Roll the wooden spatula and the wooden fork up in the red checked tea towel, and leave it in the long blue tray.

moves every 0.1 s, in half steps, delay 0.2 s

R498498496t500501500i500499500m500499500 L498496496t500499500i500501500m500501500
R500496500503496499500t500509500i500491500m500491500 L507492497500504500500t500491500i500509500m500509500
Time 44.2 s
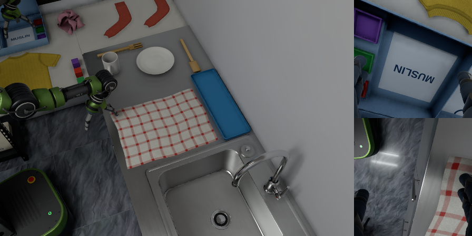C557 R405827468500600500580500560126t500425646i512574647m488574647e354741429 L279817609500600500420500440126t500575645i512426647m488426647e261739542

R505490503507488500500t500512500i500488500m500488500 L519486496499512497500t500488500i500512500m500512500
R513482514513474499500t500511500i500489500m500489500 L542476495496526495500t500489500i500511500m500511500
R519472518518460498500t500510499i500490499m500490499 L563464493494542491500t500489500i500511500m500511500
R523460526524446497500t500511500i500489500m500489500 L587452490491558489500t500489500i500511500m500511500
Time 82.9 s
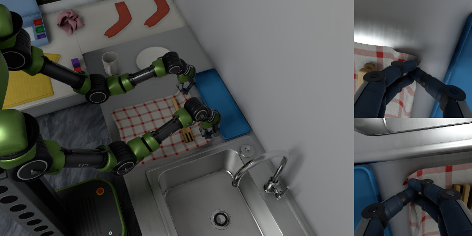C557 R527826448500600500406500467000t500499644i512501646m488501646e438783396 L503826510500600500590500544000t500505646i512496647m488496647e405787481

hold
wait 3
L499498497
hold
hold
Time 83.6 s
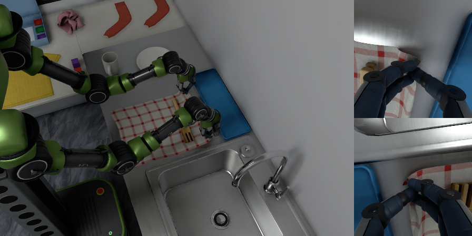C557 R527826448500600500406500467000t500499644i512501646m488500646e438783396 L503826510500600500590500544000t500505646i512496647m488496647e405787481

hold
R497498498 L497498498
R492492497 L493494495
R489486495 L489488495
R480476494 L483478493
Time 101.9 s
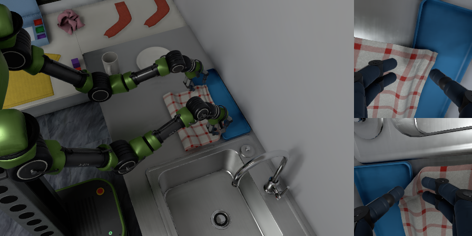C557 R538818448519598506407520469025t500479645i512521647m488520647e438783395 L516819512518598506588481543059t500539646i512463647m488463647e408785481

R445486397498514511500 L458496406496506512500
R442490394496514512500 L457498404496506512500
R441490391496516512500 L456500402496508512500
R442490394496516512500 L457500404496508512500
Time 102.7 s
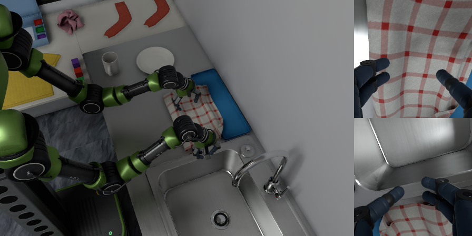C557 R520814415508600502402508485025t500479645i512521647m488520647e427795381 L503818482506600502593494536068t500543645i512458647m488459647e401791470

R448492403498514511500 L476500450497504508500
R457494422499512509500 L487500474
R468494444498508506500
R482496470
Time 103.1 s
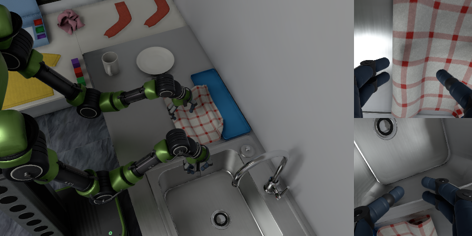C557 R511813397502600501400502493025t500479645i512521647m488520647e420799374 L498818470500600500594500533068t500543645i512458647m488459647e399792466

hold
R496498499499500502500
hold
L497498501
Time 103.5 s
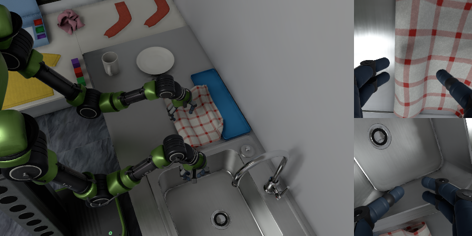C557 R508813392500600500400500496025t500479645i512521647m488520647e418801371 L497818469500600500594500533068t500543645i512458647m488459647e400792465

L496500499
L493510500
L487524501
L487540501
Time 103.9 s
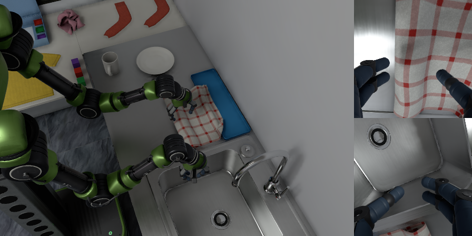C557 R508813392500600500400500496025t500479645i512521647m488520647e418800371 L497818469500600500594500533068t500543645i512458647m488459647e399792465

L489550502
L492552502
L494546501
L497534501
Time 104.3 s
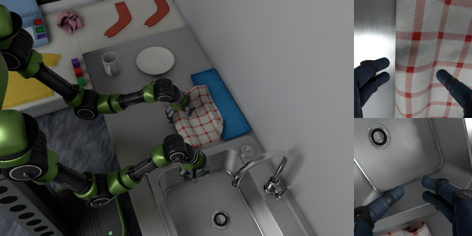C557 R508813392500600500400500496025t500479645i512521647m488520647e418800371 L496825469499600500594501533068t500543645i512458647m488459647e397794465

L497522501
L497512501
hold
hold
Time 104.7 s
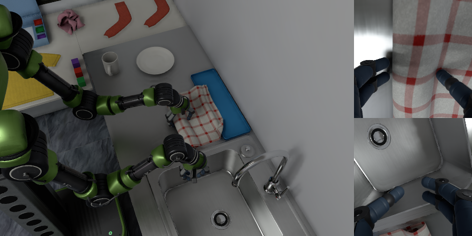C557 R508813392500600500400500496025t500479645i512521647m488520647e418800371 L495831469500600500594500533068t500543645i512458647m488459647e395795465

Lt500496500i500504500m500504500
Lt500488500i500512500m500512500
Lt500488500
Lt500488500i500512500m500512500
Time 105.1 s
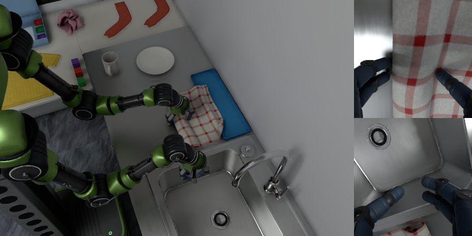C557 R508813392500600500400500496025t500479645i512521647m488520647e418800371 L496831469500600500594500533061t500540645i512462647m488462647e394795465

L497502501500500500500t500488500i500512500m500512500
Lt500488500i500512500m500511500
L496502499t500491497i500507498m500507498
Lt500481493i500514495m500515495
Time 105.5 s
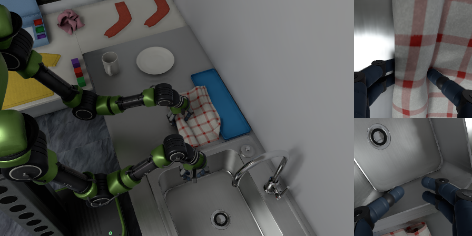C557 R508813392500600500400500496025t500479645i512521647m488520647e418800371 L496831469500600500594500533036t500527645i512474647m488475647e394795465

Lt500475489i500520493m500520493
hold
Lt500482493
L497494501m500516494
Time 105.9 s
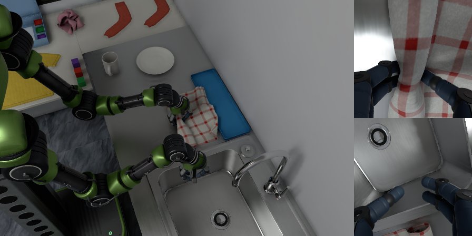C557 R508813392500600500400500496025t500479645i512521647m488520647e418800371 L495832469500600500594500533017t500516642i512483645m488483645e394795465

L497490501
L499480502t500481492i500516494m500517494
L500468500
L498456499i500517494
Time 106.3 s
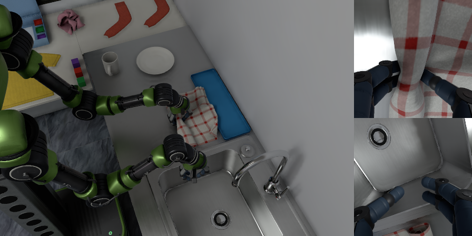C557 R508813392500600500400500496025t500479645i512521647m488520647e418800371 L495831469500600500594500533017t500516643i512483645m488483645e394795465

L497450501
L497454501
L497462501m500518493
L497476501
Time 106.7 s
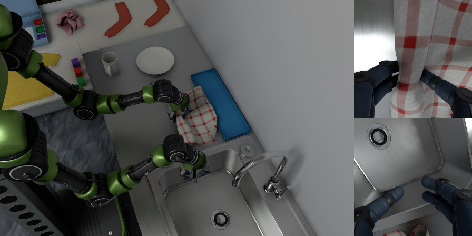C557 R508813392500600500400500496025t500479645i512521647m488520647e418800371 L495824469500600500594500533017t500516643i512483646m488482646e396794465

hold
hold
hold
hold
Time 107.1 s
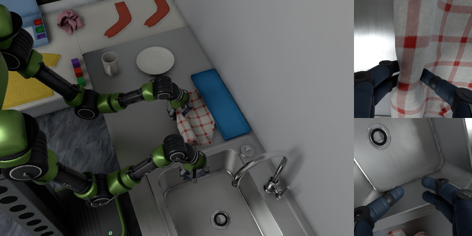C557 R508813392500600500400500496025t500479645i512521647m488520647e418800371 L495820469500600500594500533017t500516643i512483646m488483646e397793465

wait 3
L499500502
hold
hold
L497498501
hold
L493490500
L489476498
L483452493
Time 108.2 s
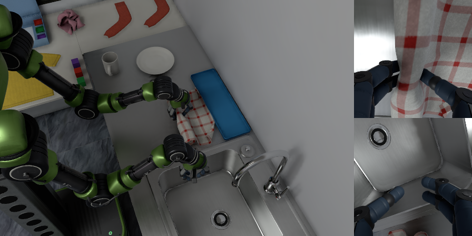C557 R508813392500600500400500496025t500479645i512521647m488520647e418800371 L496820469500600500594500533017t500516643i512483646m488483646e397793465

L475426490
L467404487
L460392484500498500500
L450388480
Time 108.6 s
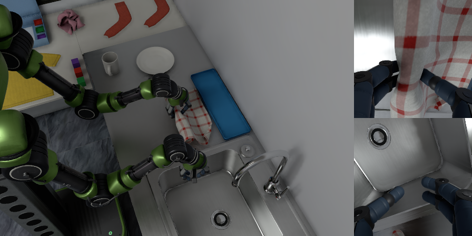C557 R508813392500600500400500496025t500479645i512521647m488520647e418800371 L493812468500600500594500533017t500516643i512483646m488483646e398793465

L440392478
L432398475t500503502i500501500m500501500
L425404475t500494499i500508498m500508498
L420412472t500484494i500515495m500515495
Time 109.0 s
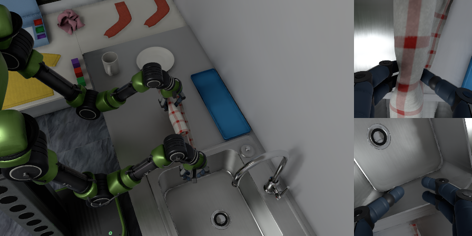C557 R508813392500600500400500496025t500479645i512521647m488520647e418800371 L486795465501600500594499534017t500516643i512483646m488483646e400792463

L411420470t500478490i500518493m500518493
L420438472
L439462480
L474492492
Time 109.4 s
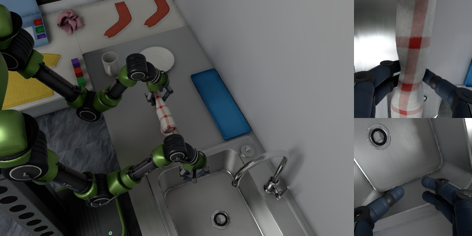C557 R508813392500600500400500496025t500479645i512521647m488520647e418800371 L472780461501600500594499534017t500517644i512484646m488484646e401791460

L511524505
L540550516
L557570523
L563580524
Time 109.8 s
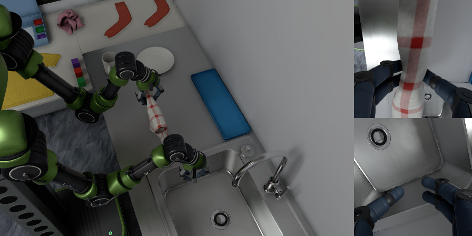C557 R508813392500600500400500496025t500479645i512521647m488520647e418800371 L466777458500600500594500534017t500517644i512484646m488484646e400791459

L565586525
L567588527
L565590525
L565588525
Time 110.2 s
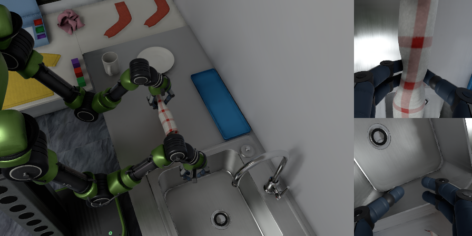C557 R508813392500600500400500496025t500479645i512521647m488520647e418800371 L477790462499600500594501534017t500517644i512484646m488484646e398793462

L563586524
L563580524
L562574523
L560570522
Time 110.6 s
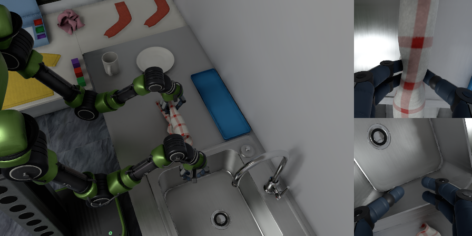C557 R508813392500600500400500496025t500479645i512521647m488520647e418800371 L489806466499600500594501534017t500517644i512484646m488484646e398793464

L558566521
L552564519
L544554518
L533546513
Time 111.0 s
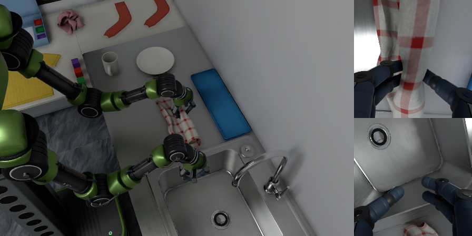C557 R508813392500600500400500496025t500479645i512521647m488520647e418800371 L501820471499600500594501534017t500517644i512484646m488484646e403790466

L525536510
L515528506
L508520506
L505510503t500482492i500515494m500515494
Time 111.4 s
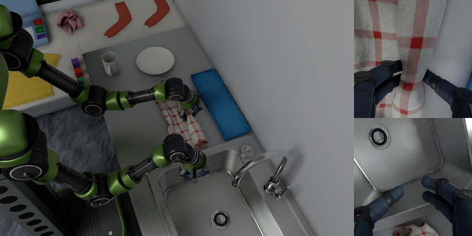C557 R508813392500600500400500496025t500479645i512521647m488520647e418800371 L507828473500600500594500534017t500517644i512484646m488484646e405788466

Lt500497498i500501499m500501499
L499496502t500514502i500485501m500485501
Lt500521502i500480501m500480501
L497494501t500522502i500480501m500480501
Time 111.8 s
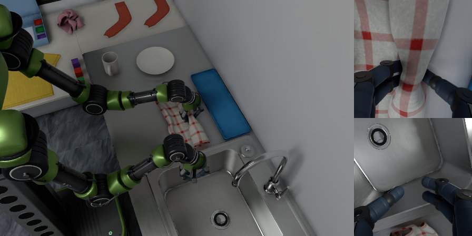C557 R508813392500600500400500496025t500479645i512521647m488520647e418800371 L509831473500600500594500534017t500517644i512483646m488483646e406787467

Lt500511500i500489500m500489500
L497494501m500496500
Li500499500
L497494501
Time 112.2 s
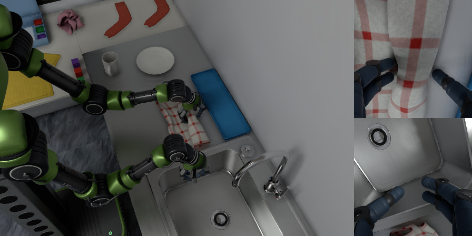C557 R508813392500600500400500496025t500479645i512521647m488520647e418800371 L509830474500600500594500534058t500538646i512464647m488464647e406787467

hold
R497498505 L497490501
R491500513500498500500 L497482501
R482504529500494500500t500499500i500501500m500501500 L496466499t500498500i500502500m500502500
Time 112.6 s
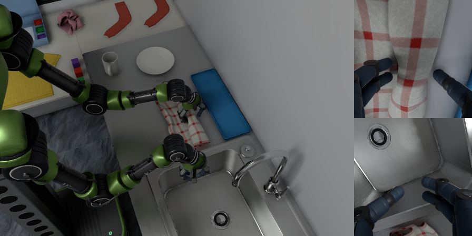C557 R508813392500600500400500496025t500479645i512521647m488520647e418800371 L509830474500600500594500534059t500538645i512463647m488463647e406787467

R475508546500490500500 L493452503t500494499i500505499m500505499
R468510561500488500500t500498500i500502500m500502500 L480446508t500498500i500502500m500502500
R464510570500486500500 L461454517500498500500t500491499i500507499m500507499
R459512574500486500500t500498500m500502500 L439470528500496500500t500498500i500503500m500503500
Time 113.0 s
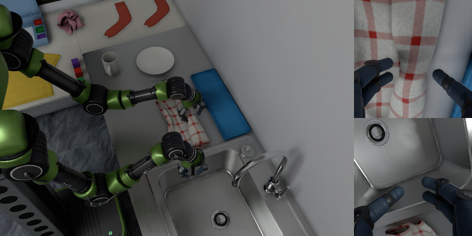C557 R506813396500600500400500493026t500478645i512521647m488521647e417801372 L508825473500600500594500534055t500536645i512464647m488465647e407787467

R459512574500486500500i500501500 L419486536500494500500t500494499i500505499m500505499
R461512575501486498500i500502500 L406498545500492500500t500488498i500509499m500510499
R461512575501486498500t500499500m500501500 L401504546500492500500t500498500i500502500m500502500
R461512575500484500500t500499500m500502500 L399504547500492500500t500493499i500506499m500506499
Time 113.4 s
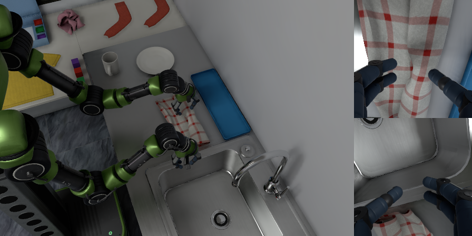C557 R500816409499600500401499484030t500476645i512522647m488523647e413802375 L500819478501600500593499536045t500531645i512469646m488469646e401791468

R461512575500484500500t500499500 L398504546499492502500t500501501i500500501m500500501
R463512572500486500500t500499500i500501500 L401504546499492502500t500495500i500504500m500504500
R464512570500486500500t500499500 L404504543501492503500t500501501i500499501m500500501
R469510559500488500500 L419504536502492501500t500495499i500505499m500505499
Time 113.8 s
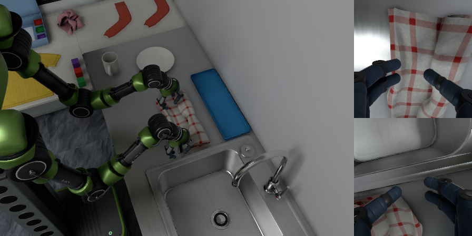C557 R493818422500600500403500475032t500475645i512524647m488524647e411802378 L483820486501600500592499540032t500523644i512475645m488475646e387799470

R475508546500490500500 L437502527t500504502i500499501m500499501
R483504527 L460500516t500504501
R491502513 L480500508
Li500499500
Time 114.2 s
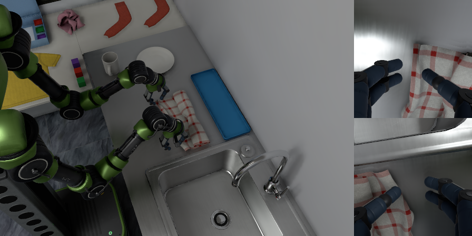C557 R488820433500600499405500468034t500474646i512525647m488525647e409802380 L468820493501600500590499544028t500522644i512477646m488478646e375803471

Lm500499500
L498498499
hold
hold
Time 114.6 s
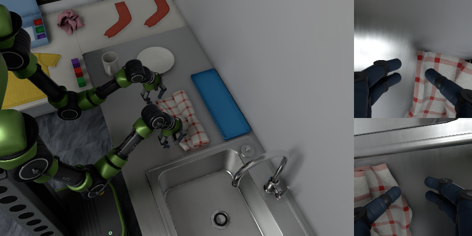C557 R487820435500600499405500467034t500474646i512525647m488525647e409802381 L466821494501600500590499545034t500526645i512475647m488475647e374803471

hold
hold
L499498497
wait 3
R506504509 L504504501
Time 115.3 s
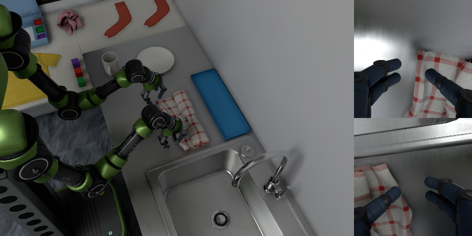C557 R487820434500600499405500467034t500474646i512525647m488525647e409802381 L466820494500600500590500544035t500526645i512475647m488475647e374803471

R517510521 L511512502
R530520538 L520520506
R540526547 L528528509
R538532548 L529532508
R532534539 L523536506
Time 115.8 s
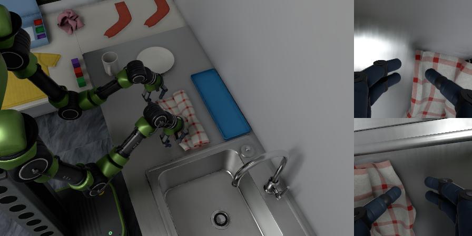C557 R491823439500600499405500467034t500474646i512525647m488525647e412800384 L468823494500600500590500544035t500526645i512475647m488475647e375803472

R517534524 L513534502
R506532509 L504532501
R500524500 L498524499
R498516499t500504500i500495500m500495500 L497516498t500496500i500504500m500505500
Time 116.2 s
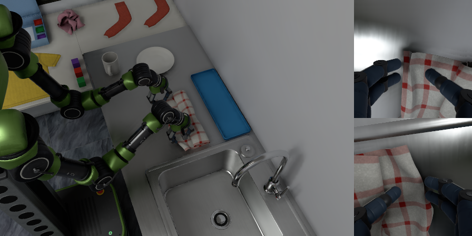C557 R496828445500600499405499467034t500474646i512525647m488525647e415798387 L472828496500600500590500544035t500526645i512475647m488475647e376802472

R501508498t500505500i500494500 L500508500t500495500i500505500m500506500
R503506499t500505500m500495500 Li500505500
R506506502t500505500i500494500m500495500 L506504502t500495500i500505500m500506500
R506504502t500505500i500494500 Lt500496500i500505500m500506500
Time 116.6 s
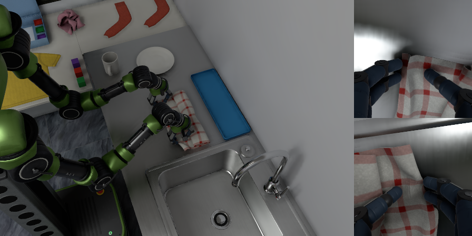C557 R496831445500600499405500467028t500477646i512522647m488522646e415799387 L472831495501600500590499544030t500524645i512478647m488477647e375803472

R504504501t500505500i500494500m500496501 L506504502t500496500i500505500
R504504501t500505500i500494500m500496501 L503504502t500496500i500505500m500506500
R504504501t500505500i500494500m500496501 L503504502t500496500i500505500m500505500
R504504501t500505500i500494500m500496501 L503504502t500496500i500505500m500505500
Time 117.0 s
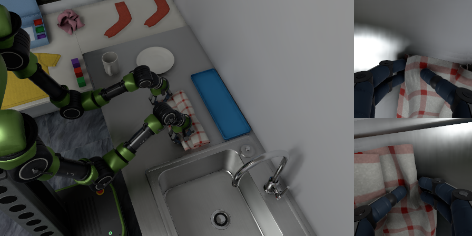C557 R497831446500600500405500467017t500482645i512516647m488517646e416798387 L473831496501600500590499544019t500519645i512483647m488482647e376802472

R504504501t500505500i500494499m500496500 L504504501t500496501i500505500m500505500
Rt500505500i500494499m500496500 L504504501t500496501i500505500m500505500
R503504499t500505500i500494500m500496501 L504504501t500496500i500505500m500505500
R503504499500500500500t500505500i500495500m500496501 Lt500495500i500505500m500505500
